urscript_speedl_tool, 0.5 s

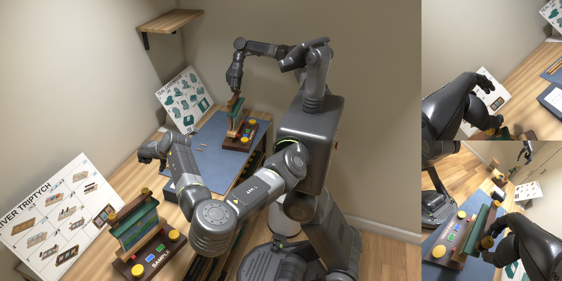R 91 739 1455, 0 100 0, -44 0 -90, 35, tips 15 22 125, 24 72 125, 6 71 126, -10 40 66, -21 39 59. L -249 684 806, -21 96 16, 75 26 -60, 55, tips 15 -12 124, 24 -82 125, 7 -82 125, -10 -40 66, -22 -39 60. Base. Camera 1860, -4 59 80, 100 7 0

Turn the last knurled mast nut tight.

speedl(in_tool([0.008, -0.001, 0.001, 0.01, 0.01, 0.07]), a=5) # right
rq_move(236) # right
set_thumb([0.000, 0.018, 0.000]) # right
set_index([0.000, -0.020, -0.001]) # right
set_middle([0.000, -0.016, 0.000]) # right
set_ring([0.000, 0.000, 0.000]) # right
set_little([0.000, 0.000, 0.000]) # right
speedl(in_tool([0.001, 0.000, 0.000, 0.00, 0.00, 0.00]), a=5) # left
rq_move(108) # left
set_thumb([0.000, 0.000, 0.000]) # left
set_index([0.000, 0.000, 0.000]) # left
set_middle([0.000, 0.000, 0.000]) # left
set_ring([0.000, 0.000, 0.000]) # left
set_little([0.000, 0.000, 0.000]) # left
set_base([0.000, 0.000, 0.000])
